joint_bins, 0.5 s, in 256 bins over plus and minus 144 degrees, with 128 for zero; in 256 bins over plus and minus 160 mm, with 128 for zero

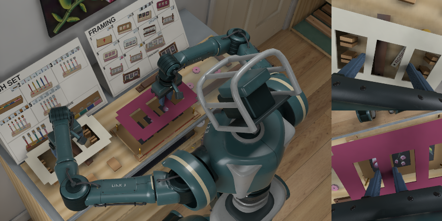R joints 82 21 -78 105 -96 100 -97, 403 -28 120, 2 1 -100, -1 100 1, 27. L joints 85 56 -92 85 -92 83 -151, 512 347 51, 1 0 -100, 1 100 0, 96. Torso joints 385. Base. Camera -326 693 1588, 39 -39 -83, -67 -74 3

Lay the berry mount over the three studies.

126 127 126 128 125 126 129 33 128 128 128 128 128 128 128 194 128 128 128 128
